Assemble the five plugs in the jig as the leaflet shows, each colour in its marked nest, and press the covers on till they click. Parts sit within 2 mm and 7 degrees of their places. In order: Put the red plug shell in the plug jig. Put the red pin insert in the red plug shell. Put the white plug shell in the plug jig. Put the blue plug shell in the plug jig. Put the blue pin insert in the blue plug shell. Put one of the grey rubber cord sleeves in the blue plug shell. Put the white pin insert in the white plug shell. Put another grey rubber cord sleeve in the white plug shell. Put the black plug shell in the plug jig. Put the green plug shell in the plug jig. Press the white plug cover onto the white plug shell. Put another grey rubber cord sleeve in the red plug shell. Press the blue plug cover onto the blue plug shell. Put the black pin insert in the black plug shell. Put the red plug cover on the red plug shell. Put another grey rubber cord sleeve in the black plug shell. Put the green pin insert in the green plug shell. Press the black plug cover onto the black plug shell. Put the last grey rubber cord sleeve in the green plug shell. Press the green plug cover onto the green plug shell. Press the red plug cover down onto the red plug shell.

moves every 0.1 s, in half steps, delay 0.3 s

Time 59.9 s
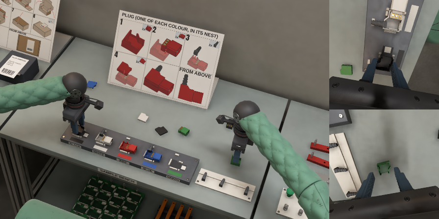C546 R582868551500600500529500596048e631814434 L439867577500600500460500408035e319826539

L499496499
hold
hold
L500498497
L500502497
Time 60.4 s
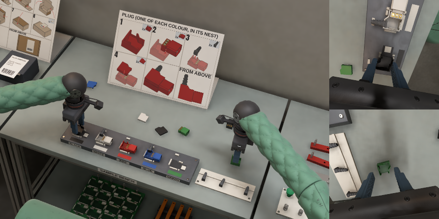C546 R582868551500600500529500596048e631814434 L438868577500600500460500408035e319826538

L500506497
L500508497
L499506499
L499504499
L499502499
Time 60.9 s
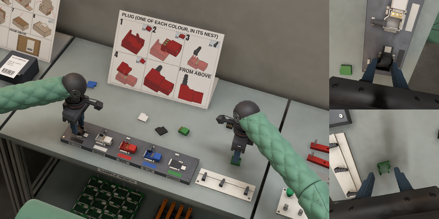C546 R582868551500600500529500596048e631814434 L438868577500600500460500408035e319827538

L500502497
hold
hold
L500498497
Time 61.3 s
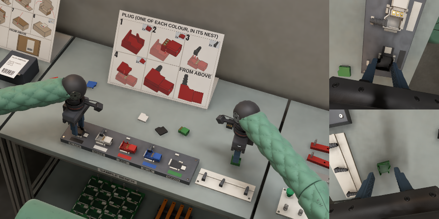C546 R582868551500600500529500596048e631814434 L438870577500600500460500408035e318827538

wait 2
R501514499 L500498497500500500514
R500528500 L499498499500500500510
R500534500
R500528500500500500474
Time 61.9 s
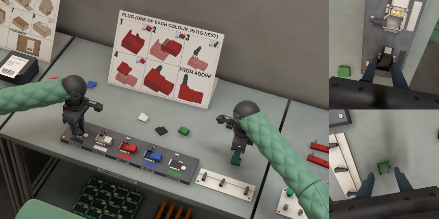C546 R582868551500600500529500596048e631814434 L438870577500600500460500408035e318827538

R500516497 L500496497
hold
hold
hold
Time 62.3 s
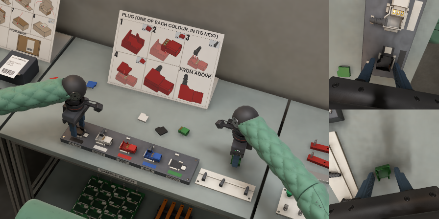C546 R582876552500600500529500596048e631817435 L438871577500600500460500408045e318828538

hold
L500494497
L500480497
L503462500
L514440505
R501494499 L533426511e546470527
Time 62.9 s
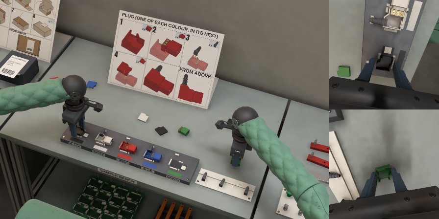C546 R582876552500600500529500596035e631817435 L438870577500600500460500408045e318827538

R501482499 L569442524500502500500e579472546
R497466497 L599470536e606480559
R478444494500502500500 L615494543500502500500e617488561
R451434489500504500500 L616500544500502500504
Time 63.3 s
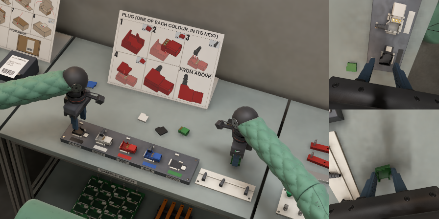C546 R582875552500600500529500596035e631817435 L441860579500600500460500408045e322823540

R415444484500506500500e479472532 L612504543501504499500
R390462480500506500500e474474541 L615506543
R375474475500506500500e472478547 L613508544
R377482476500506500500e469486553 L610512544503502500500
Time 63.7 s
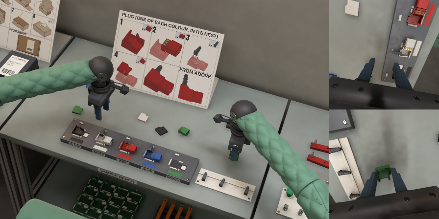C546 R577866551500600500531500595035e630813436 L463856587499600499459499409045e343819551

R378484478500506500500e465486557 L597528538
R377486476499506501500e461484559 L583546530501502499500
R388500479499506501500 L545550518501502499500
R404518482500506500500 L517542507
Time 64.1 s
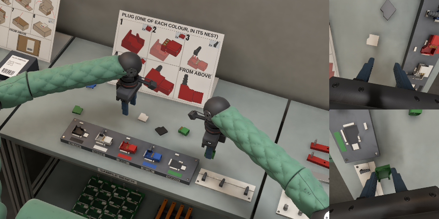C546 R554860547501600500535500594035e625807443 L487858596500600499457499410049e367819558

R437532487500504500500 L501524501
R471536493
R494528498
R500514497
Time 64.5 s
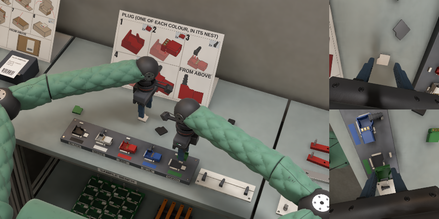C546 R531861544501600500539500592035e618804453 L499868600500600500456500410049e379823560

R500504497
hold
hold
hold
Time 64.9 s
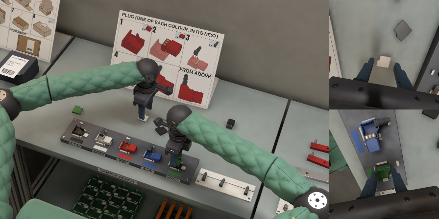C546 R527867543500600500540500592035e618807456 L499869600500600500456500410049e379824560

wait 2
R499500499
R499504499
R497508497
R499508499e495504509
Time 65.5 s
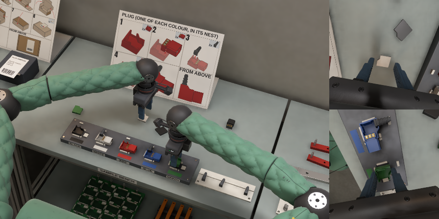C546 R527867543500600500540500592035e618807456 L499869600500600500456500410049e379824560

R499506499e496502507
R499504499e498510509
R497504497
R499502499
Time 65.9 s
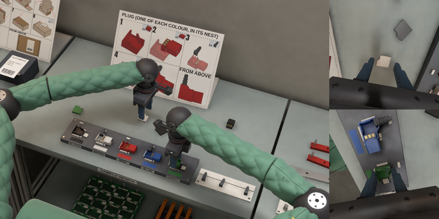C546 R527870543500600500540500592035e618807456 L499869600500600500456500410049e379824560

R499500499
hold
hold
R499498499500502500515 L499514499
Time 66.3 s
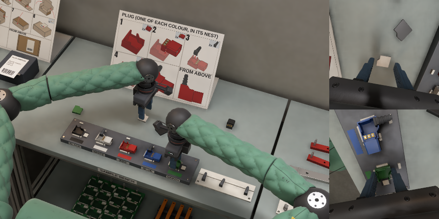C546 R527871543500600500540500592035e618808456 L499869600500600500456500410049e379823560

R499498499500502500510 L497530500
L497536500
L500528500500500500474
L500514497
L500502497
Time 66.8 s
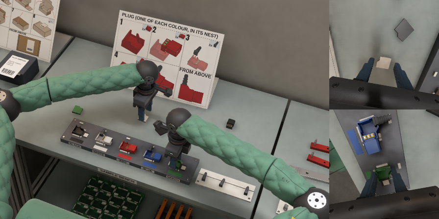C546 R527871543500600500541500591042e618808456 L499872600500600500456500410049e379825560

hold
R500494497
R500480497
R500462497500502500500
